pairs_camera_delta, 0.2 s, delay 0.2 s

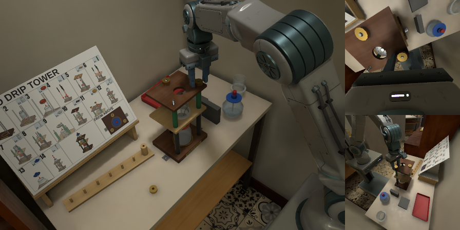R 85 -112 897, 6 71 70, 89 -36 29, 37. Camera 844, -7 -71 -70

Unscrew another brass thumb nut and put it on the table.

position x=+0 y=+0 z=+0 rotation rx=-0.3 ry=-2.5 rz=-2.5 grip=-37
